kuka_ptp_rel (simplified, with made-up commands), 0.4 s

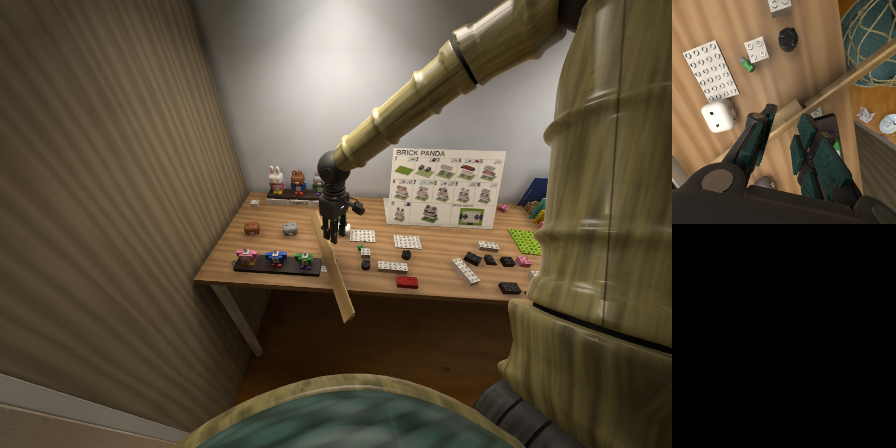R joints 142 24 25 119 -52 -45 15, 640 -168 874, 0 0 -100, -58 82 0, 30. Torso joints 521. Base. Head -16 41. Camera 131 -25 1377, 72 -21 -66, -28 -96 0

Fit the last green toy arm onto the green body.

PTP_REL {A1 0.59, A2 1.77, A3 -10.21, A4 -0.79, A5 1.02, A6 5.23, A7 14.03}
